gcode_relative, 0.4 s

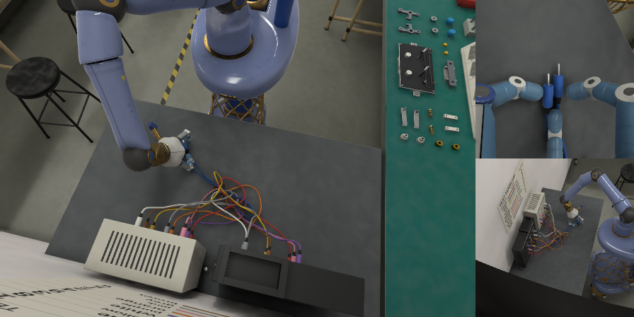R 396 -67 9, -52 16 -84, -14 95 27, 31, tips 0 -24 132, 20 11 132, -20 12 132. Base. Camera 727 165 809, -39 -7 -92, -22 98 2

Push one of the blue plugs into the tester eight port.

G91 G1 X4.7 Y-1.1 Z-1.0 A0.3 B-0.2 C13.4 S20.2
M100 (thumb) 0.0 4.6 -2.3
M100 (index) -6.4 -3.7 -3.2
M100 (middle) 6.3 -3.7 -3.7
